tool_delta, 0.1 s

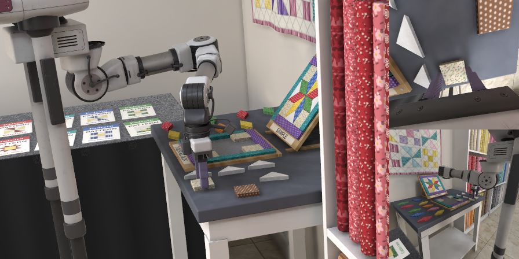R -36 599 1579, 0 100 0, 17 0 -99, 54. Base. Camera 619, -3 28 96, 100 9 0

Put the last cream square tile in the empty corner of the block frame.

R500500495500500500496 B500500500
